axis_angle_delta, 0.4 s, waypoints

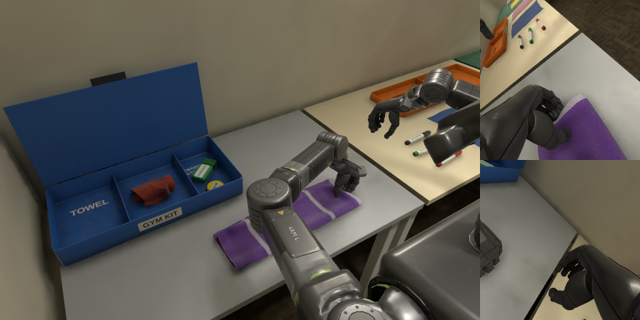R 534 -368 162, 0 0 -100, 99 17 0, 30, tips 15 24 124, 21 69 125, 4 70 125, -12 70 121, -27 72 109. L 484 -195 18, -1 15 -99, -7 99 15, 31, tips 15 -23 124, 21 -73 125, 4 -65 126, -13 -65 121, -28 -65 109. Base. Camera -29 429 777, 69 -35 -64, -47 -88 -3

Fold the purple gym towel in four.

right position: 0.0 0.0 0.0; gripper: 3.1; index: 0.0 -0.1 0.0; middle: 0.0 0.1 0.0; ring: 0.0 0.0 0.0; little: 0.0 0.0 0.0
left position: 0.0 1.0 -0.5; rotation: 1.00 0.00 0.00 5.1; gripper: 1.7; thumb: 0.0 -0.8 0.0; index: 0.0 0.5 0.0; middle: 0.0 0.8 -0.1; ring: 0.0 0.8 0.0; little: 0.0 0.8 0.0
base: 0.1 0.0 0.0
